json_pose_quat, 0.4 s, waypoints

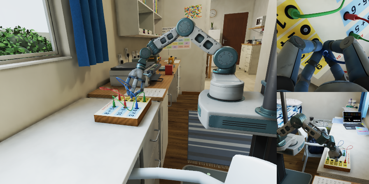R 561 -61 839, 23 44 -87, 91 21 35, 10, tips 0 -14 156, 14 0 156, 0 14 157, -15 0 156. Base. Camera 198 800 1140, 33 -90 -30, -94 -33 -5
{"arm": {"position": [0.561, -0.061, 0.839], "rotation": [0.038, -0.575, -0.777, -0.254], "gripper": 0.010, "thumb": [0.000, -0.014, 0.156], "index": [0.014, 0.000, 0.156], "middle": [0.000, 0.014, 0.157], "ring": [-0.015, 0.000, 0.156]}, "base": [0.000, 0.000, 0.000]}

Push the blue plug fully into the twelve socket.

{"arm": {"position": [0.561, -0.060, 0.820], "rotation": [0.039, -0.575, -0.776, -0.254], "gripper": 0.000, "thumb": [0.000, -0.001, 0.149], "index": [-0.007, 0.000, 0.144], "middle": [0.000, -0.008, 0.144], "ring": [0.005, 0.000, 0.144]}}
